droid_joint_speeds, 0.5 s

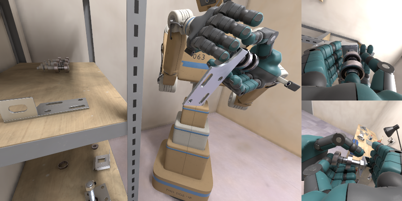R joints 41 -3 120 33 -88 54, 602 36 638, 64 70 -32, 76 -52 39, 118, tips 0 -71 180, 43 73 183, 14 73 183, -14 73 183, -43 73 183. L joints 18 -2 120 54 -46 163, 607 28 623, 73 -65 20, 8 38 92, 62, tips 0 45 180, 43 -43 184, 14 -43 184, -14 -43 184, -43 -43 184. Torso joints 515. Camera 1021 -76 648, -88 -25 -40, -30 95 7

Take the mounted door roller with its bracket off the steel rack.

[0.00, 0.00, 0.00, 0.00, 0.00, 0.00, 0.34, 0.000, 0.000, 0.000, 0.000, 0.000, 0.000, 0.000, 0.000, 0.000, 0.000, 0.000, 0.000, 0.000, 0.000, 0.000, 0.00, 0.01, -0.01, 0.01, 0.01, 0.00, 0.59, 0.000, 0.000, 0.000, 0.000, 0.000, 0.000, 0.000, 0.000, 0.000, 0.000, 0.000, 0.000, 0.000, 0.000, 0.000, 0.000]
